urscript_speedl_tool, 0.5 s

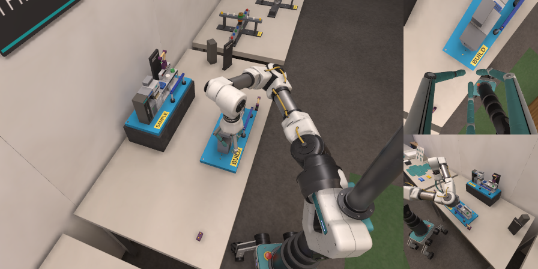R 93 891 611, 5 100 8, 96 -3 -28, 31, tips 0 -22 199, 19 11 199, -19 11 199. Base. Camera 1084, -2 80 60, 100 3 0

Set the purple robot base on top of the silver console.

speedl(in_tool([-0.197, -0.028, 0.008, 0.04, -0.02, -0.96]), a=5)
rq_move(210)
set_thumb([0.000, 0.000, 0.000])
set_index([0.000, 0.000, 0.000])
set_middle([0.000, 0.000, 0.000])
set_base([0.000, 0.000, 0.000])
